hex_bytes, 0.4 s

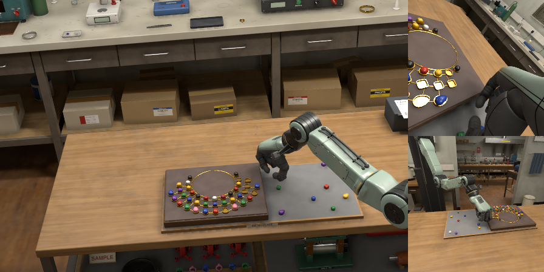R 124 1174 1516, 0 100 0, -55 0 83, 9, tips 22 37 129, 23 76 131, 8 53 88, -14 49 80. Camera 1216, -4 56 83, 100 7 0

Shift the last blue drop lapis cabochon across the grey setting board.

6907E58D97F98068A1EDE8008008008008008008007F47FC800800800
